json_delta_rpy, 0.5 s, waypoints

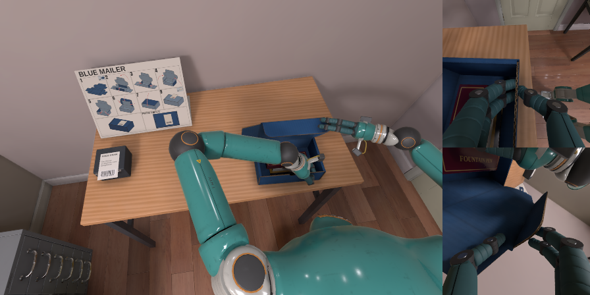R 500 -105 217, 45 88 -16, -47 38 80, 40, tips 0 -27 145, 12 33 147, -12 28 146. L 390 -73 61, 5 -56 -82, -100 0 -6, 0, tips 0 8 144, 12 -6 145, -12 -5 146. Base. Camera 40 252 880, 52 0 -85, -8 -100 -5

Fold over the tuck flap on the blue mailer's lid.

{"right": {"position": {"x": 32.7, "y": 2.2, "z": -35.2}, "rotation": {"roll": 7.9, "pitch": 17.1, "yaw": -3.2}, "grip": 0.22, "thumb": {"thumb_x": 0.0, "thumb_y": 1.3, "thumb_z": -0.2}, "index": {"index_x": 0.0, "index_y": -5.2, "index_z": -1.1}, "middle": {"middle_x": 0.0, "middle_y": -2.6, "middle_z": 0.0}}, "left": {"position": {"x": -0.4, "y": 0.8, "z": -11.5}, "rotation": {"roll": 0.7, "pitch": 0.5, "yaw": 0.1}, "thumb": {"thumb_x": 0.0, "thumb_y": -22.2, "thumb_z": -12.3}, "index": {"index_x": 0.0, "index_y": 17.3, "index_z": -9.1}, "middle": {"middle_x": 0.0, "middle_y": 20.5, "middle_z": -10.8}}, "base": {"forward": 0.0, "left": 0.1, "turn_left": 0.0}}
